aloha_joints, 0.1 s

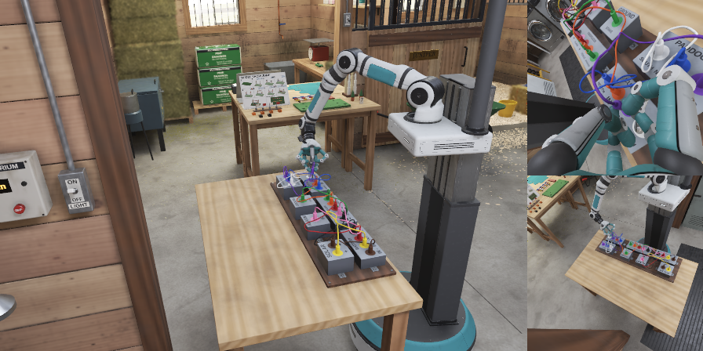R joints 43 67 83 36 74 19, 483 -194 113, -1 78 -62, 6 -62 -78, 26, tips 0 28 100, 26 -8 108, 13 12 147, -12 12 147, -26 -8 108. Torso joints 882. Base. Camera 715 1541 891, 0 -91 -42, -100 2 -5
[0.744, 1.163, 1.454, 0.632, 1.298, 0.339, 0.17, 0.000, 0.028, 0.100, 0.026, -0.008, 0.108, 0.013, 0.012, 0.147, -0.012, 0.012, 0.147, -0.026, -0.008, 0.108, 0.882, 0.000, 0.000, 0.000]

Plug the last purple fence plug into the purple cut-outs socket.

[0.746, 1.167, 1.449, 0.635, 1.303, 0.342, 0.07, 0.000, 0.028, 0.100, 0.026, -0.008, 0.109, -0.001, 0.010, 0.142, 0.001, 0.009, 0.142, -0.026, -0.008, 0.109, 0.882, 0.000, 0.000, 0.000]
